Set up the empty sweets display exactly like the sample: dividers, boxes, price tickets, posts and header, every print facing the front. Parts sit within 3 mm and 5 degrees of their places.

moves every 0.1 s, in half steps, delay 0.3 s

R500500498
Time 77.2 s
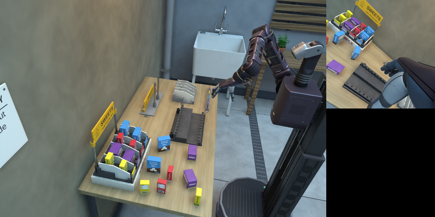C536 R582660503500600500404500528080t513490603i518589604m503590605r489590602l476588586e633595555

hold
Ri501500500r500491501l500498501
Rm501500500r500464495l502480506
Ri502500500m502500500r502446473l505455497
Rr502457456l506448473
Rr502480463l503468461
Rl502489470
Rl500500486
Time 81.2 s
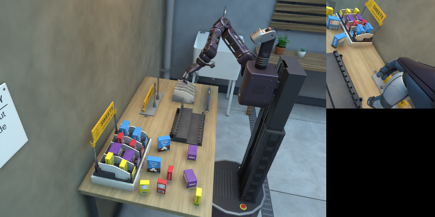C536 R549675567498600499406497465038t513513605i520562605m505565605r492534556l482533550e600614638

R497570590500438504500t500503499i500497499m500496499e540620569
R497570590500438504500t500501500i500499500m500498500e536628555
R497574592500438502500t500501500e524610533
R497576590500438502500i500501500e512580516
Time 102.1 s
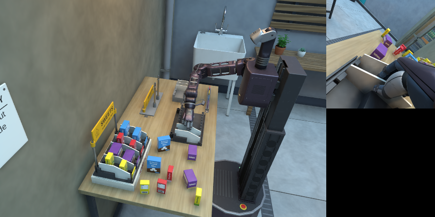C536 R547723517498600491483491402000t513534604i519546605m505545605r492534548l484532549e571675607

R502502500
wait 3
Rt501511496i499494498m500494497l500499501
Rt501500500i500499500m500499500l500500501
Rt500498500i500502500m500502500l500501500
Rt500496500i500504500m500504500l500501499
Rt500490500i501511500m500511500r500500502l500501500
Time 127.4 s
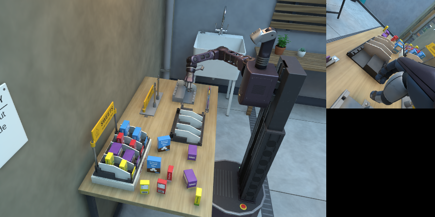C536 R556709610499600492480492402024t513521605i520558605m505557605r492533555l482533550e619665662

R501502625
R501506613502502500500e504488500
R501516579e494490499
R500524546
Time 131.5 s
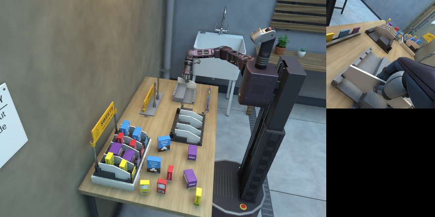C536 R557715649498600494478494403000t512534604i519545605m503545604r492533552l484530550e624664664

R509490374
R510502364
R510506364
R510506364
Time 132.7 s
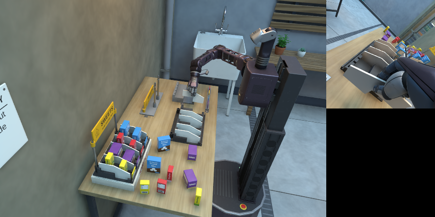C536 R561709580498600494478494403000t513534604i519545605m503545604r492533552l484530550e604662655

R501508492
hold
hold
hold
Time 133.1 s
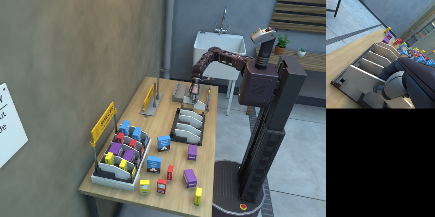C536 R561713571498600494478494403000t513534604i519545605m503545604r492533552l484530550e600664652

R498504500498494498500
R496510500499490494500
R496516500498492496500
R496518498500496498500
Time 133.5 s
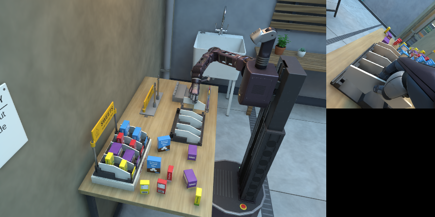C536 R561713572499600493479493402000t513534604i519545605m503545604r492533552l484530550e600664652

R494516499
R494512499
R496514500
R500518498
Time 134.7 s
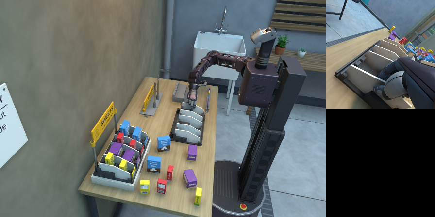C536 R560723572502600493483493402000t513534604i519545605m503545604r492533552l484530550e599670651

Rt501511496i499494498m500495498l500499501
Rt499500500i500499500m500499500l500501500
R500498498t500498500i500502500m500502500l500501500
Rt500496500i500504500m500504500
Rt500490500i500513500m500511500r500500501
Rt500477500i500521500m500521500r500500502l500501500
Rt500476500i500523499m501524500
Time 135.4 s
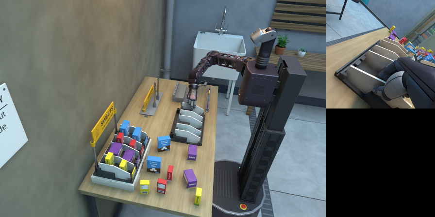C536 R560723572501600493483493402003t512531604i519547605m503547605r492533552l484530550e599670651

Ri500516499m502517500r500500502
Rt500492500l500501500
hold
Rm501501500
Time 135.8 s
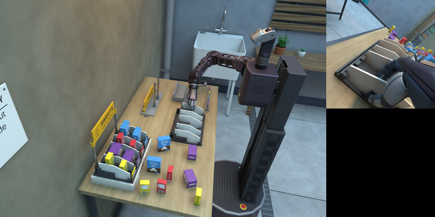C536 R559723572501600493483493402051t512508604i519571605m504571605r492533554l483531550e599670651

Rl500501500
hold
R500498498
R500486498l500501500
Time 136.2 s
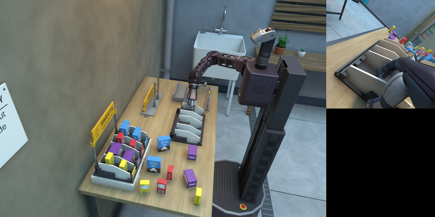C536 R559723572501600493483493402056t512505605i519574605m505573605r492533555l483532550e599670651

R502468498
R496452498
R485446494500504502500e492470499
R457448489502510504500e477468487
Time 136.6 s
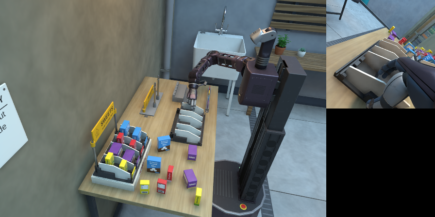C536 R559720572501600493483493402056t512505605i519574605m505573605r492533555l483533550e599669651

R423454485505516507500e461466473
R393458481507522511500
R380462477507526513500
R374462477508528513500
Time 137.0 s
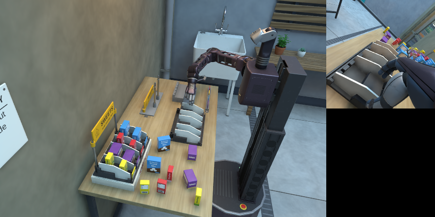C536 R551710571498600494477494403056t512505605i519574605m505573605r492533555l483533550e594662648

R374464477508528513500
R370464476510528515500e443472425
R372466477510528513500e446472415
R376468477510526513500e449474407
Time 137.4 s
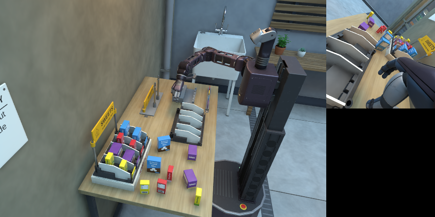C536 R525702567490600501460497409056t512505605i519574605m505573605r492533555l483533550e583658636

R384476478510526513500
R404486480509522511500
R433502486507514507500
R461508491505508505500
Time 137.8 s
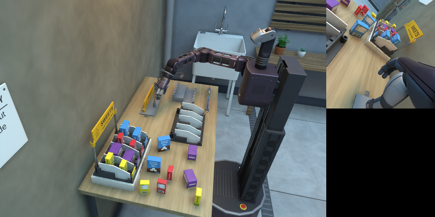C536 R500696563484598510444499417056t512505605i519574605m505573605r492533555l483533550e572653618

hold
hold
R502500500
hold
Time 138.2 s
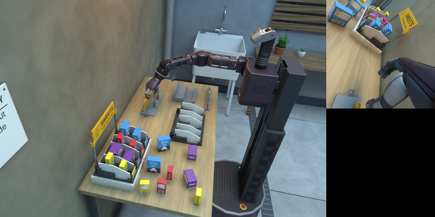C536 R490697562482597515438501421056t512505605i519574605m505573605r492533555l483533550e568654607

B500500501
B501503508
B502508521
B503514536
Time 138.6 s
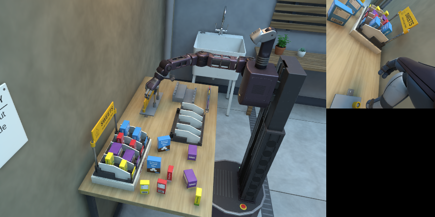C536 R490697562481597515438500421056t512505605i519574605m505573605r492533555l483533550e569654608

B504519549
B505524560
B505527567
B505528572
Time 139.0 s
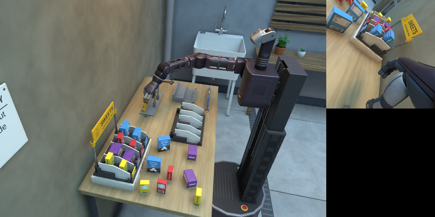C536 R487697541480597513446500416056t512505605i519574605m505573605r492533555l483533550e561654594

B505528574
B505527571
B505526566
B505523558
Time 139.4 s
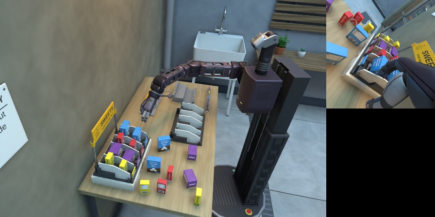C536 R487697496478597509465500406056t512505605i519574605m505573605r492533555l483533550e549654563

B504518546
B503512533
B501506518
hold
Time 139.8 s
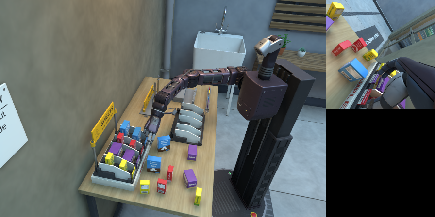C536 R495697458476597505481501402056t512505605i519574605m505573605r492533555l483533550e543654536

hold
hold
hold
hold
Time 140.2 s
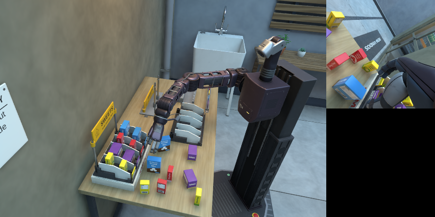C536 R497697453476597504484500401056t512505605i519574605m505573605r492533555l483533550e543654531

hold
hold
R504516498t500505500i501493500m500495500
R505538495
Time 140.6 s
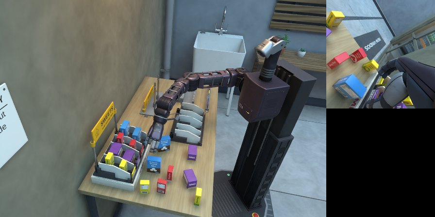C536 R497697452476597504484500401056t512505605i519574605m505573605r492533555l483533550e543654531

R505560491m500495500
R505570491t500504500i500495500m500495500
R503572492500502502500t500504500i500495500m500495500
R505570495t500504500m500495500
R504558497t500504500i500496500m500495500
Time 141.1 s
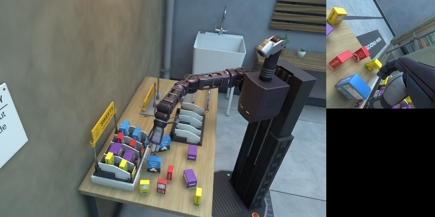C536 R497706451476597504485500401046t512509605i520567605m505568605r492533555l483533550e544660529

R502542498t500504500i500496500m500495500
R502522500t500504500m500495500
Rt500505500i500496500m500495500
Rt500505500m500495500
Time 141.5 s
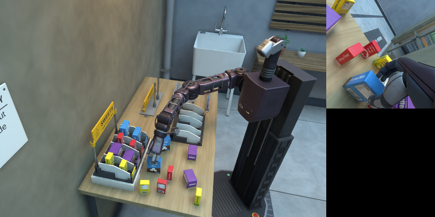C536 R498719451476597504484500401035t512514605i520561605m505562605r492533555l483533550e545667527

R502498500t500505500i500496500m500500501
Rt500503499i499500500m500499499
Rt501510498i499497499m500495498r499501499l500500498
Rt501516496i499494499m500491497r500500498
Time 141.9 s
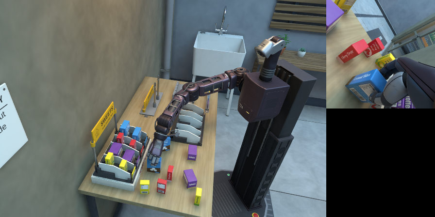C536 R498721451476597504484500401027t513517605i520558605m505557606r492533555l483533550e545668527

Rt501518495i499492498m500491497r500500497l500500498
Rt501518495i499491498m499490497l500500498
Rr500500498
Rr500500498l501500498
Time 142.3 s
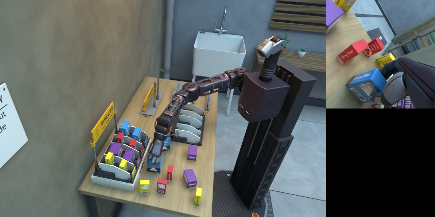C536 R498721451476597504484500401025t513519604i520558605m506557605r492534553l482533549e545668528

R502484500r500500498
R502460500e494472503
R507426507500494500500r500500498l500500498e489456521
R518398520500484500500e483442540
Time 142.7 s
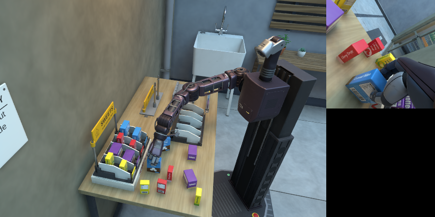C536 R498721451476597504484500401024t513520604i520557605m505557605r492533551l483533547e545667528

R533400542500466500500
R550430568500448500500
R562460588500436500500r499501499l500501499
R569480597500430498500
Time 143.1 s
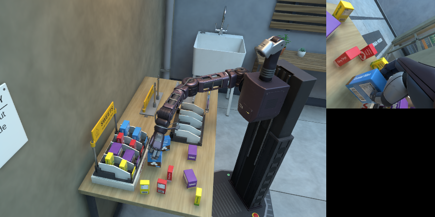C536 R500705453475597502491500400024t513520604i520557605m505557605r492533549l482533545e542657536

R574486602500428498500
R578490604500430498500e507514593
R581488611500432500500e515508596
R585488615502432498500e519496593
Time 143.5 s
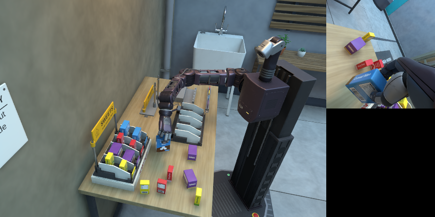C536 R512697470477597491534500406024t513520604i520557605m505557605r491534548l482534544e541659557

R585488617502436498500e525476594
R585486617502440498500
R587486617500448498500
R587488617500452498500
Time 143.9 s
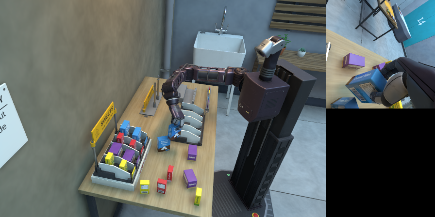C536 R528695493483597482573500432024t513520604i520557605m505557605r491534548l482534544e544658576

R583488613502458498500
R580490608502464498500
R566500587502474498500t500517495m500490496r500501499l500501499e558418567
R547514558500484498500e545442546
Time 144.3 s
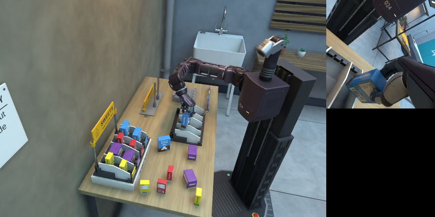C536 R545692516490597476592500462024t513520604i520557605m505557605r491534548l482534544e553656595

R526518531500492498500e527480527
hold
hold
hold
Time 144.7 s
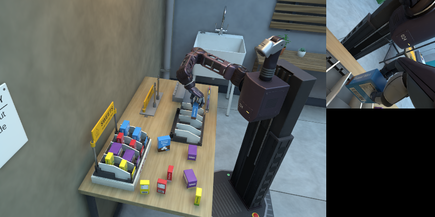C536 R557693532494597475597500477024t512520604i520557605m505557605r491535547l482535543e562646605

hold
B499499500
B495492500
B487479500
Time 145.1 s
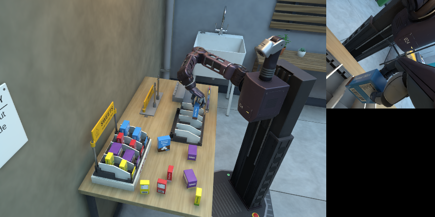C536 R558694533495597476597500478024t512519604i520557605m505557605r492535547l482535543e563646605

B479466499
B474459499
B474458499
B477463500
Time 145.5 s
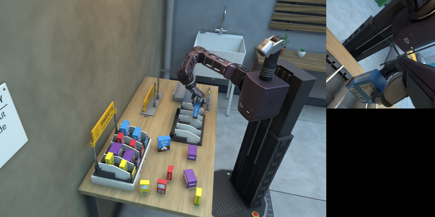C536 R559694538495597476597500478024t512519604i520557605m505557605r492535547l482535543e565646614

B484474500
hold
hold
hold
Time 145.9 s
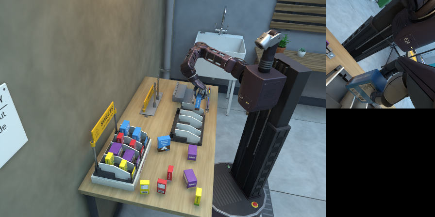C536 R565694559495597475597500477024t512519604i520557605m505557605r492535547l482535543e570646632

hold
hold
hold
hold
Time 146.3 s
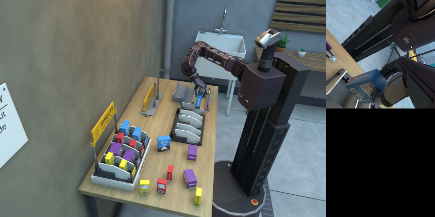C536 R565694558495597476597500478024t512519604i520557605m505557605r492535547l482535543e570646632

hold
R502522496
R504546498502498498500
R504570500
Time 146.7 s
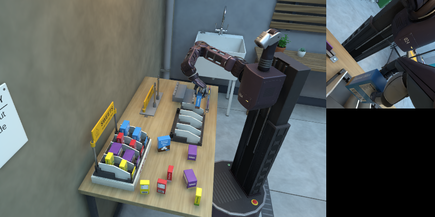C536 R565694560495597476597500477024t512519604i520557605m505557605r492535547l482535543e570646632

R502578500500498500500
R502580498
R502572498e493522493
R502552498e495512495
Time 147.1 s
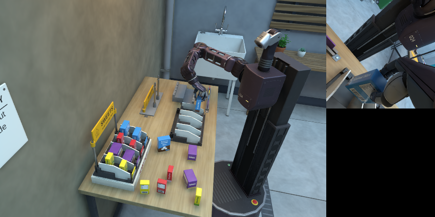C536 R565704560496597477598499478024t512519604i520557605m505557605r492535547l482535543e568651631

R502534498
R502516498
hold
hold
